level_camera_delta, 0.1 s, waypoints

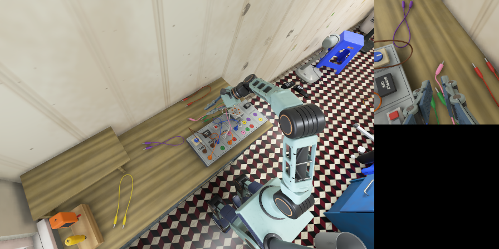R 159 824 536, -62 78 -4, -37 -25 90, 20. Base. Camera 952, 4 88 47, 100 -4 0

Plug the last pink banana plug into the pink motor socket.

R492556504470531520500 B500499500
